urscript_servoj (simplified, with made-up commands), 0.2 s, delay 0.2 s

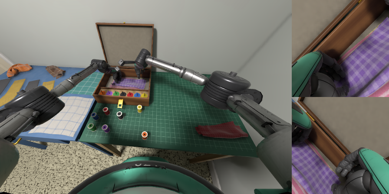R joints 74 8 -79 63 39 -60 52, 635 51 116, 5 2 -100, 98 18 5, 24, tips 15 27 125, 21 66 126, 4 66 125, -12 67 122, -27 69 109. L joints 64 27 -63 48 65 -47 -2, 671 212 32, -7 -2 -100, -95 31 6, 17, tips 15 -31 124, 21 -63 125, 4 -63 125, -13 -63 122, -28 -65 110. Torso joints 300. Base. Head 0 48. Camera 108 0 548, 61 0 -79, 0 -100 0
right: servoj([1.2984, 0.1383, -1.3861, 1.0987, 0.6768, -1.0457, 0.9161])
right: rq_move(192)
right: set_thumb([0.015, 0.027, 0.125])
right: set_index([0.021, 0.066, 0.126])
right: set_middle([0.004, 0.066, 0.125])
right: set_ring([-0.012, 0.067, 0.122])
right: set_little([-0.027, 0.069, 0.109])
left: servoj([1.1155, 0.4666, -1.0917, 0.8302, 1.1394, -0.8264, -0.0376])
left: rq_move(210)
left: set_thumb([0.015, -0.031, 0.124])
left: set_index([0.021, -0.063, 0.125])
left: set_middle([0.004, -0.063, 0.125])
left: set_ring([-0.013, -0.063, 0.122])
left: set_little([-0.028, -0.065, 0.110])
set_torso([0.300])
set_base([0.000, 0.000, 0.0000])
set_head([-0.0004, 0.8395])

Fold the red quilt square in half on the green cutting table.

right: set_thumb([0.015, 0.028, 0.125])
right: set_index([0.021, 0.067, 0.126])
left: servoj([1.1023, 0.4965, -1.0923, 0.8812, 1.1303, -0.8320, -0.0125])
left: rq_move(106)
left: set_thumb([0.015, -0.012, 0.124])
left: set_index([0.021, -0.082, 0.125])
left: set_middle([0.004, -0.082, 0.125])
left: set_ring([-0.013, -0.082, 0.122])
left: set_little([-0.028, -0.086, 0.109])
set_base([0.000, 0.000, -0.0002])
